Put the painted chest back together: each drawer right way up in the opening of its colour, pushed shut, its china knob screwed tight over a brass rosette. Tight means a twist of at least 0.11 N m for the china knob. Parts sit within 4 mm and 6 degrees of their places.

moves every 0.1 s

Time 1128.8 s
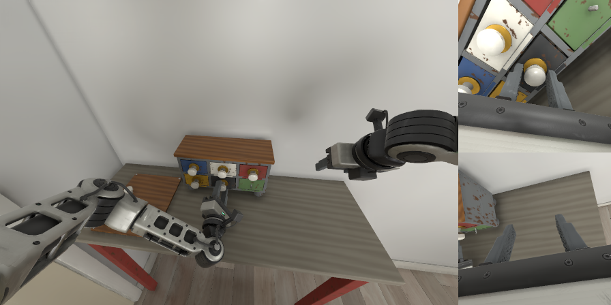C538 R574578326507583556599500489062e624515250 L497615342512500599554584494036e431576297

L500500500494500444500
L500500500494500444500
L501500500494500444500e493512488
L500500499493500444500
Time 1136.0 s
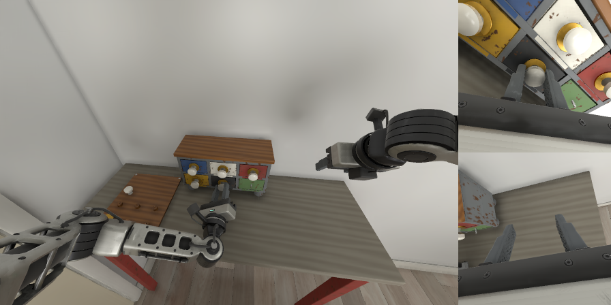C538 R574577326507583556599500489062e624515250 L498614342512500599585449490028e425586287

L500500500506500547500
L500500500506500553500e506488514
L500500500506500554500
L499501501506500554500
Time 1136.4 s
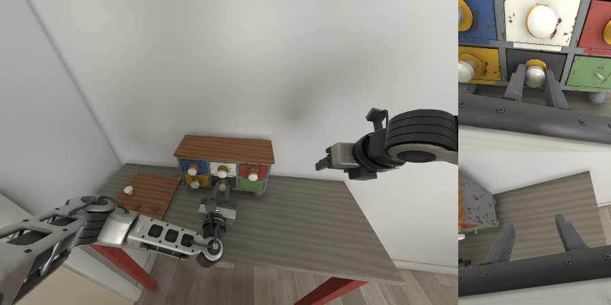C538 R574577326507583556599500489062e624515250 L498614342512500599596524489029e427581292

L499501501506500555500
L499501501506500555500e509486514
L499501501506500555500
L500500501507500556500
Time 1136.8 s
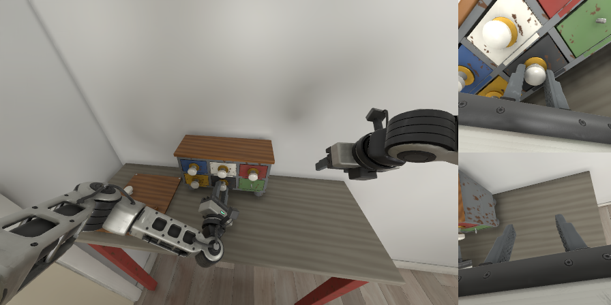C538 R574577326507583556599500489062e624515250 L498614342512500599559580493030e431576297

L501500501507500556500
L501500501506500555500e516483514
L501501501506500553500
L502502500505500548500
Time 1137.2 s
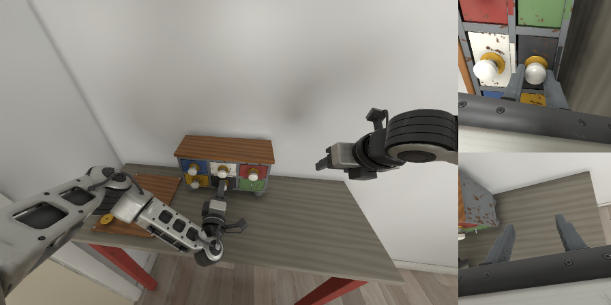C538 R574577326507582556599500489062e624515250 L497614343512499599476597504030e436570303

L502504500504500543500e529477515
L501503500502500531500e532474515
L500502501
hold
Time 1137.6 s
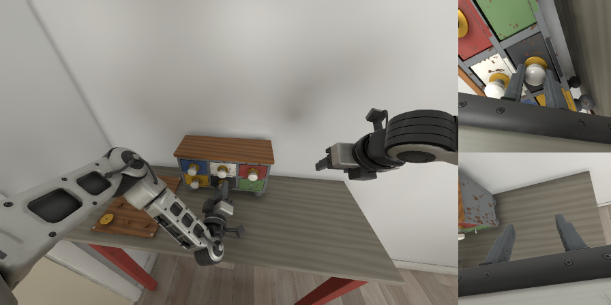C538 R574578326507583556599500489062e624515250 L498614343512499599439579508029e445562308

hold
L500500500500500500500
hold
hold
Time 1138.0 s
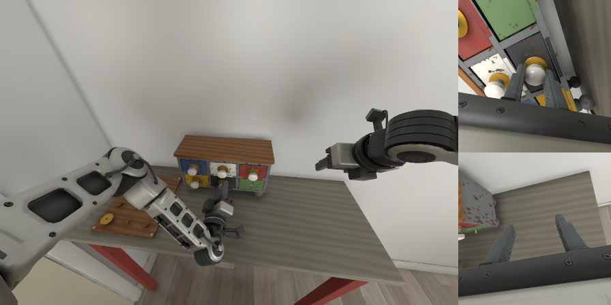C538 R574578326507583556599500489062e624515250 L498614343512499599438578508029e445562308

hold
hold
L500500500500500500516
hold
hold
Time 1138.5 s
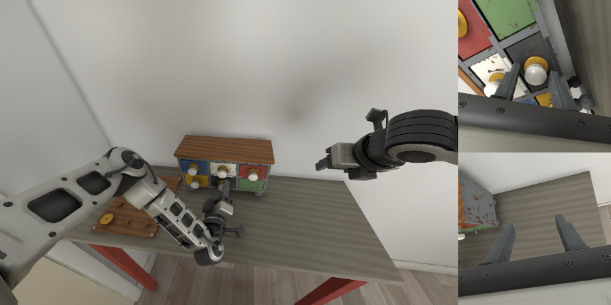C538 R574578326507583556599500489062e624515250 L498614343512499599438578508045e445562308

hold
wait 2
L499502493500500502500
L497503485499500502500e504503499
L495502478498500499500e501503499
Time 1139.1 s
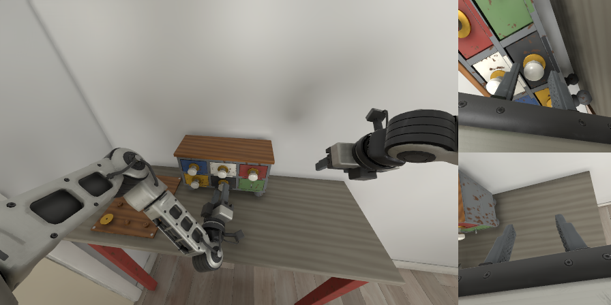C538 R574578326507583556599500489062e624515250 L497614338512500599437577507045e446562307

L490501475496499494500
L478502477490498486500
L467503482483498478500e452496494
L461503489480496473500e436493488
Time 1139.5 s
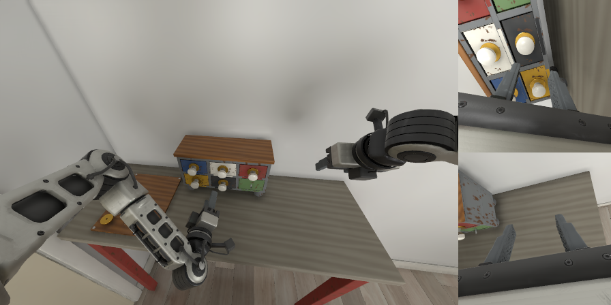C538 R574578326507583556599500489062e624515250 L486615329511516598458590490045e435562306

L460503493479493472500
L461503496479491472500e437486476
L461503497479490473500e436483468
L460504496479488474500e441480464
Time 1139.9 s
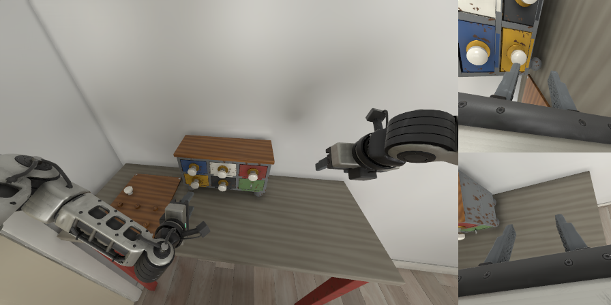C538 R574578326507583556599500489062e624515250 L469617328510542590500591458045e408557296

L460503496479486475500e447480458
L460502497479484476500e453479454
L459502497479482478506
L460501496479480479500
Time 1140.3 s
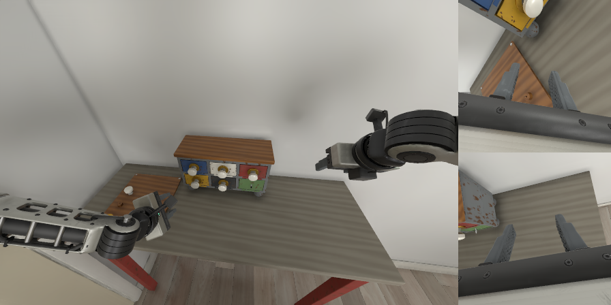C538 R574578326507583556599500489062e624515250 L452618326508565575542566438051e387547277

L460501496479479480500
L460500496480477482500
L460500495480476483500
L460500494479475485500
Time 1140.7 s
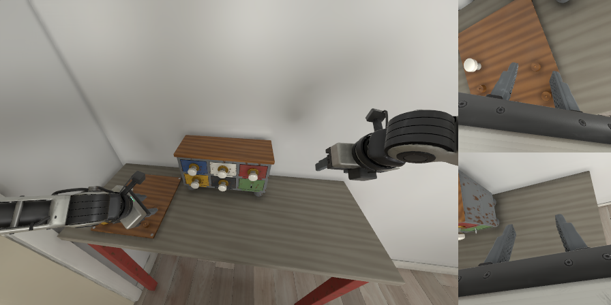C538 R574578326507583556599500489062e624515250 L435618324506583555577532444051e378539260

L460500494479473487500
L460500493479472488500
L460500492480472490500
L460499492480471493500
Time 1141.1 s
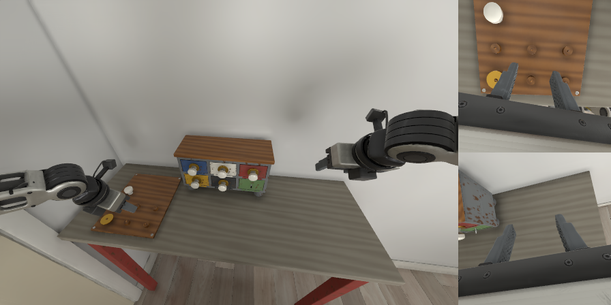C538 R574578326507583556599500489062e624515250 L417617321503595530597505475051e376537252

L461499492480471495500
L463501493481471496500
L466503494483473498500
L476507495488481500500
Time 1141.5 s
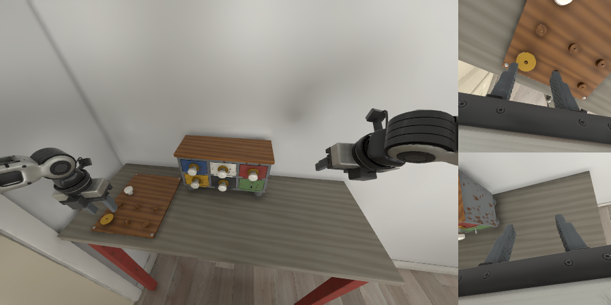C538 R574578326507583556599500489062e624515250 L402618319501600504599498516051e376537253

L486509497493489501500
L494507498
hold
hold
L500500500500500500500
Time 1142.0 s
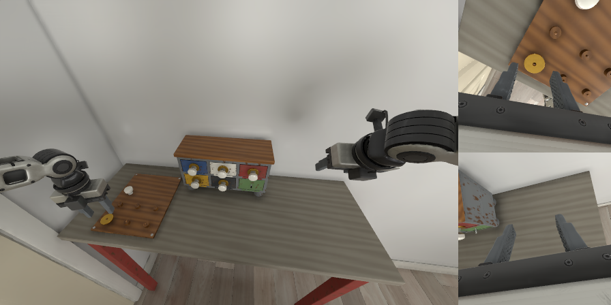C538 R574578326507583556599500489062e624515250 L400620318500600500598500522051e377537255

hold
L500501500
L500506500
L500512500
L500518499
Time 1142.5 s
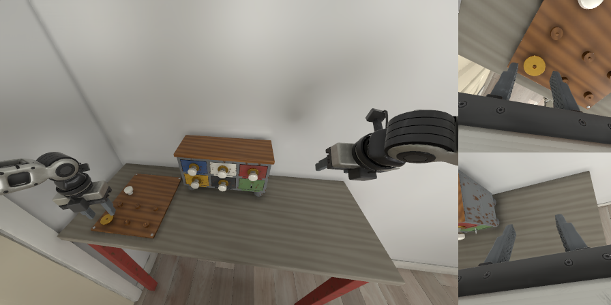C538 R574578326507583556599500489062e624515250 L399624318500600500598500522051e377538256

L500521499
L500516500
L500510500
L500505500
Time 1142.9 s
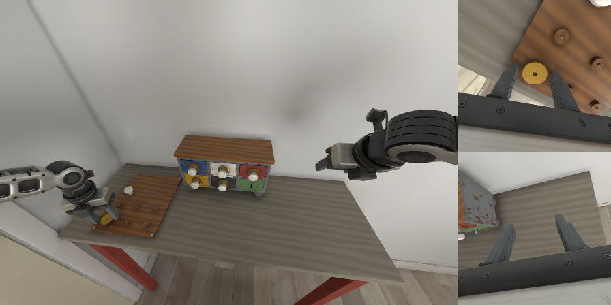C538 R574578326507583556599500489062e624515250 L399630318500600500598500522051e378539259

hold
L500501500
L500500500500500500478
L500500500
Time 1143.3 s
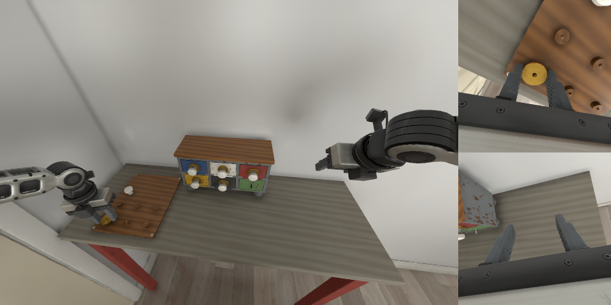C538 R574578326507583556599500489062e624515250 L399630318500600500598500522036e378539259

hold
hold
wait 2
L501491500
L505482500501500500500
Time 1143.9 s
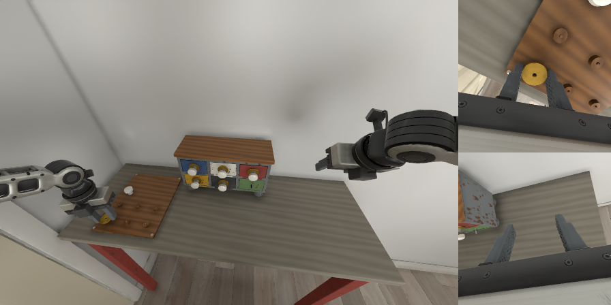C538 R574578326507583556599500489062e624515250 L400628318500600500598500522036e378539258

L522477503508500499500
L541478506515500498500
L555485508520500498500
L562493508522500498500
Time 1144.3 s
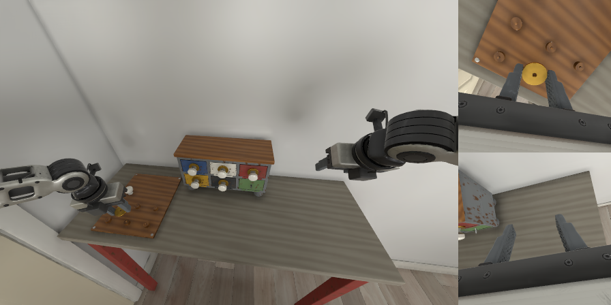C538 R574578326507583556599500489062e624515250 L418620320502597524597493521036e377538255

L566497508523500497500
L566497508524500496500e510507532
L566496509524500496500
L565495510524500497500
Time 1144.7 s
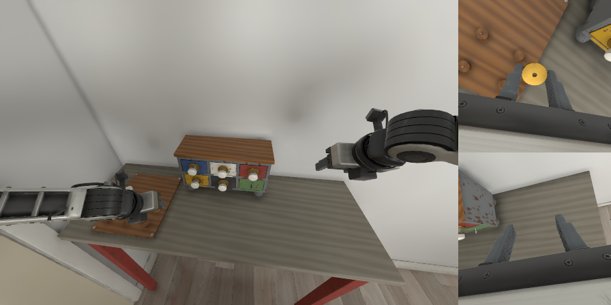C538 R574578326507583556599500489062e624515250 L447619324506583555597482516036e381540268

L565498508524500497500
L565497508525500496500
L565496508525500496500e555543547
L566496508525500496500e563544540
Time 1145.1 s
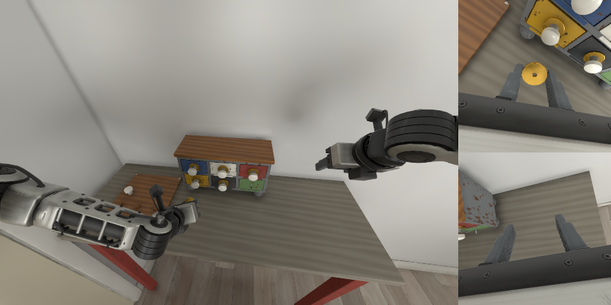C538 R574578326507583556599500489062e624515250 L475618327510558581596473508036e400556290

L566496508524500497500e568543530
L565496507524500497500e570540520
L565495507524500497500
L565495508523500497500
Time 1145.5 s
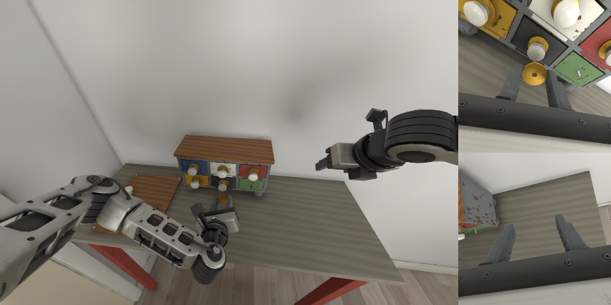C538 R574578326507583556599500489062e624515250 L502616330511526596595468498036e429573299

L562495510522501497500
L556496513520501498500
L539498516513501499500
L520499516506501500500e521499500
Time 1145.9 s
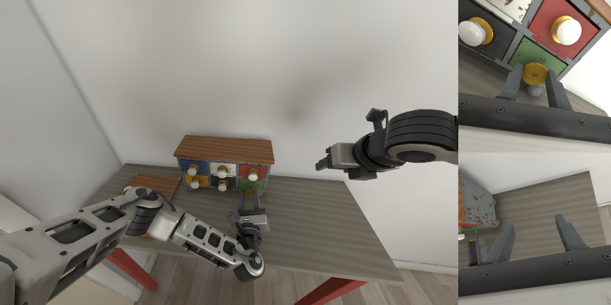C538 R574578326507583556599500489062e624515250 L522615336511501599594466490036e453581297

L507499511502500500500
hold
L500501501
hold
hold
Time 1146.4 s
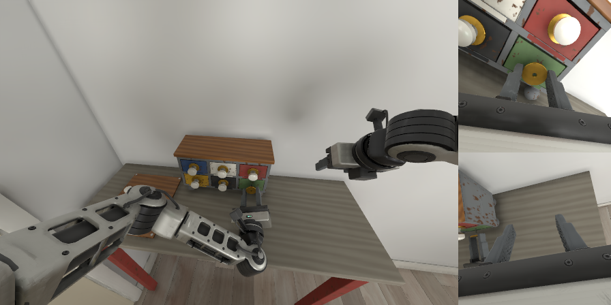C538 R574578326507583556599500489062e624515250 L524614338511500599594466489036e455580297

L499500502500501500500
L499499503
L500499505
L501499506
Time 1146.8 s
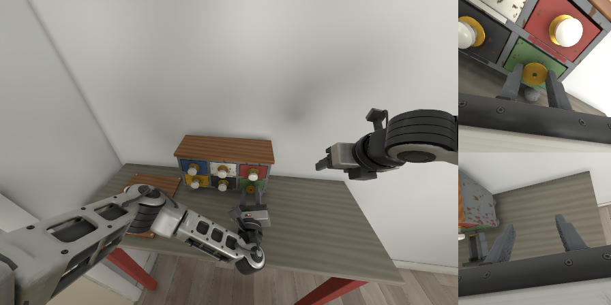C538 R574578326507583556599500489062e624515250 L523614339512500599593466489036e455580297

L501499506
L501500506
L500500506
L501499505
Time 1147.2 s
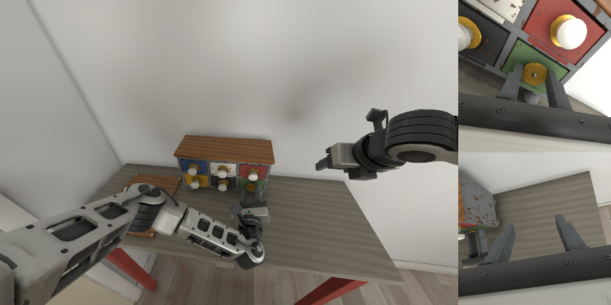C538 R574578326507583556599500489062e624515250 L524614341512500599593466488036e455579298

L500500505
hold
L500500501
hold
hold
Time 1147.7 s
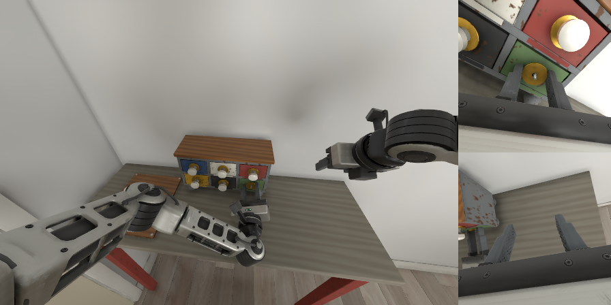C538 R574578326507583556599500489062e624515250 L524614343512500599593466489036e455579298

L500500499500500500514
hold
hold
L500500500
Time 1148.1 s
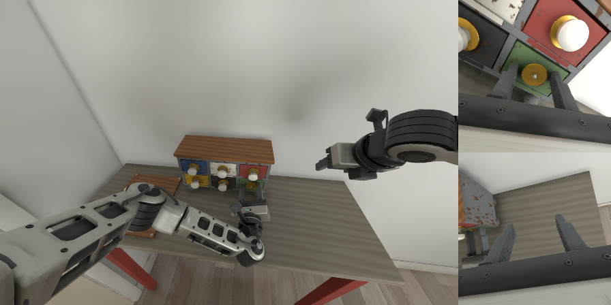C538 R574578326507583556599500489062e624515250 L524614343512500599593466489050e455579298

L500500497
L499500491
L496500484499500500500
L491500479498500499500
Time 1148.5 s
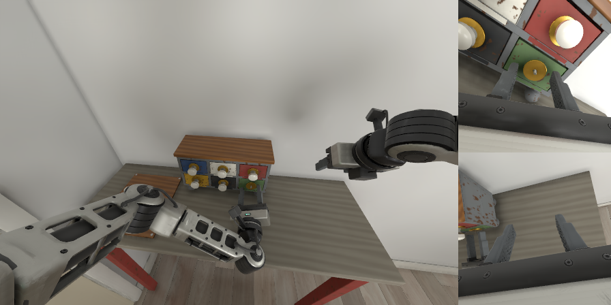C538 R574578326507583556599500489062e624515250 L523614338512501599593466489050e454580298

L480500478494500498500
L462499482486499495500e460492505
L448497489481499493500e443483506
L441496495478498492500e433477501
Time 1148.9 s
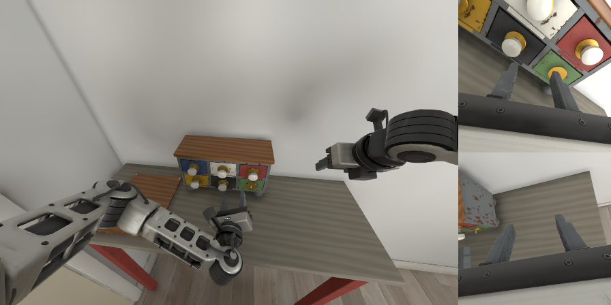C538 R574578326507583556599500489062e624515250 L506614331512521597591458498050e438577299

L438496499477497491500e429472494
L438496501477496491500e428466487
L439497502477495492500
L439498504476495493500
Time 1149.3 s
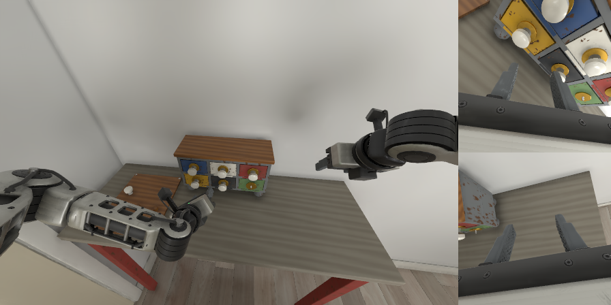C538 R574578326507583556599500489062e624515250 L479612331511552585584450520050e408563293

L438499506476494494494
L438499507476492494500
L439500508476491495500
L439501511476491495500
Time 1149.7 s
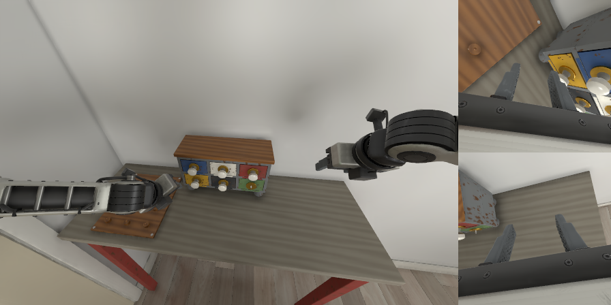C538 R574578326507583556599500489062e624515250 L453612335508578562576455546044e387546277

L440503513476490496500
L440504513475489497500
L442504514475489498500
L442505515475488499500
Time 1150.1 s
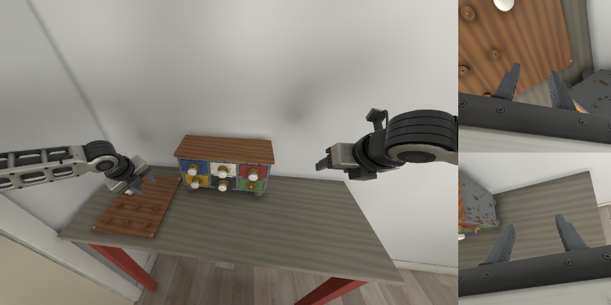C538 R574578326507583556599500489062e624515250 L427613341504595532565473571044e382540269

L444506514476488500500e508497517
L447508513477489501500e513497525
L456509511482491501500e514501524
L472511507489494501500
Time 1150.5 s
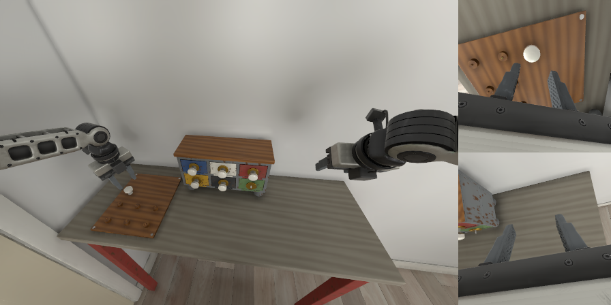C538 R574578326507583556599500489062e624515250 L406616346501600503553496584044e386539277

L485511503494497501500
hold
hold
L500500500500500501500
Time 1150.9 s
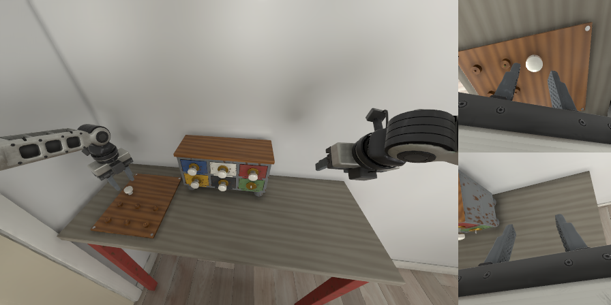C538 R574578326507583556599500489062e624515250 L404619347501600500552500585044e388540280

L499500500
hold
L500503500
L500508500
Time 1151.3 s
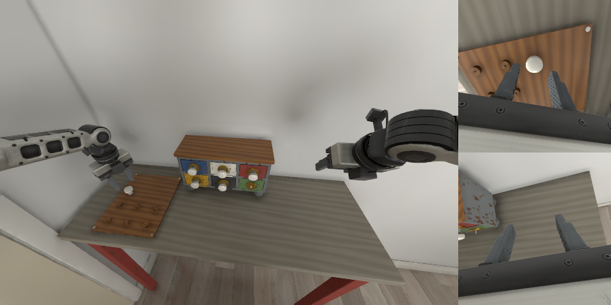C538 R574578326507583556599500489062e624515250 L404619347500600500552500585044e388541281

L500515500
L500520500
L500520499
L500514500
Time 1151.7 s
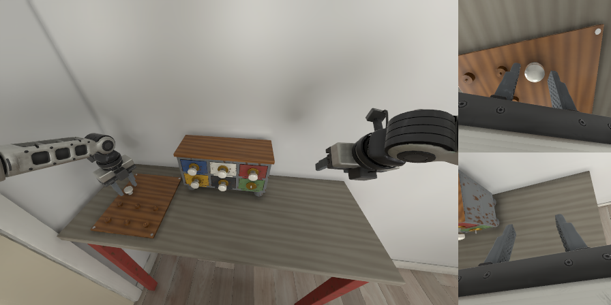C538 R574578326507583556599500489062e624515250 L404627347500600500552500585044e390543282

L500507500
L500503500
L500502500
hold
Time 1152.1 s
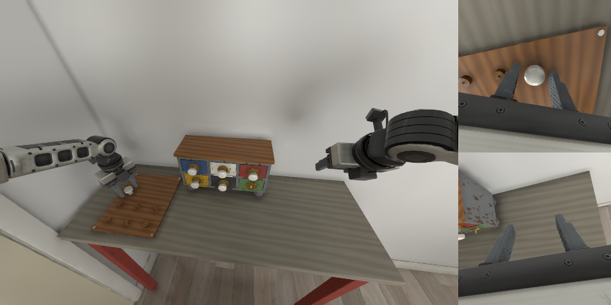C538 R574578326507583556599500489062e624515250 L404629347500600500552500585044e390544283

hold
L500500500500500500477
hold
hold
hold
hold
L500500500500500500504
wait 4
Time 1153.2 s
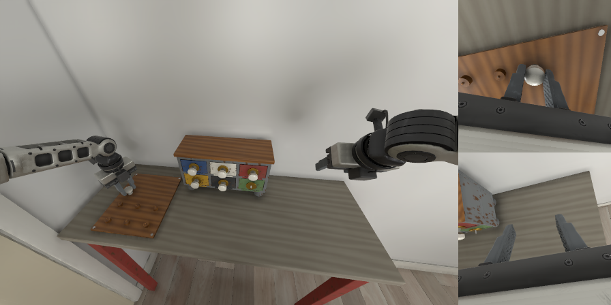C538 R574578326507583556599500489062e624515250 L404629347500600500552500585028e390544283

L500491500
L504482499502499500500
L521477495508496499500
L540479490515492498500
